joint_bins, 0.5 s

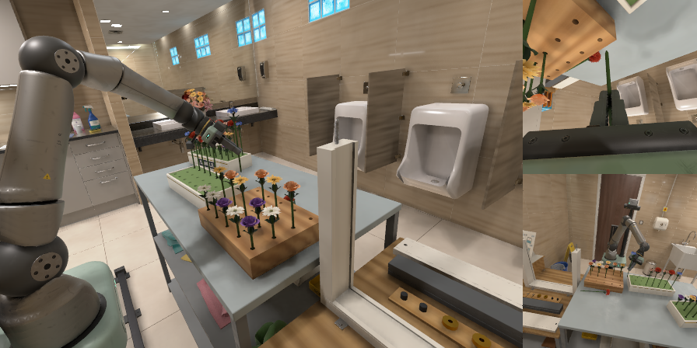R joints -34 21 -3 98 -55 55 100, 601 162 341, 59 -45 -67, 61 79 0, 5. Torso joints 441. Base. Camera 195 -580 566, 52 78 -35, 81 -58 -10

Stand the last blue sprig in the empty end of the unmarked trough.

120 126 133 156 93 76 132 0 128 128 128 128
